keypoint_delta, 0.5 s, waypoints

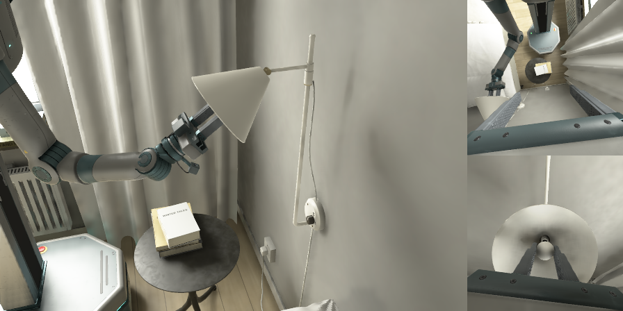R -8 416 884, 78 -58 23, -33 -8 94, 43. L -257 116 1209, 0 100 0, -27 0 96, 128. Camera 1621, -1 55 84, 100 1 0

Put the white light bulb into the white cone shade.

R511491504499500504502500495 L500500500500500500500500500
